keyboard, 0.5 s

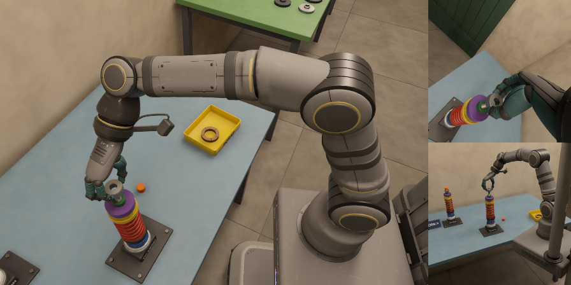R -171 518 279, -1 100 0, -53 0 -85, 25, tips 13 17 105, 20 54 105, 5 56 105. Base. Camera 852, 3 80 60, 100 -4 0

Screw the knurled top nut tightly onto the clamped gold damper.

> f11 x15
